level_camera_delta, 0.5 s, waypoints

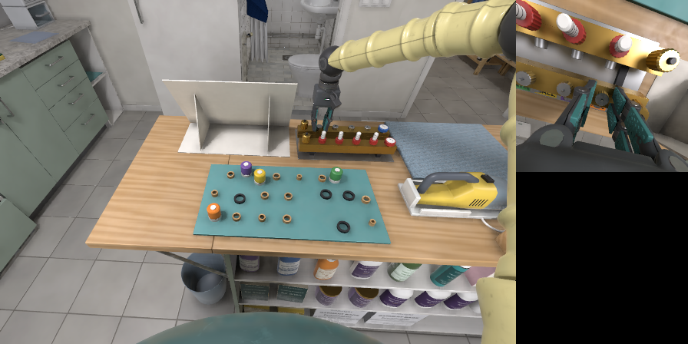R 232 545 782, 0 100 0, -100 0 4, 30. Base. Camera 622, 0 72 70, 100 0 0

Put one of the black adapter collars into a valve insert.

R500440480500489500517 B501500500
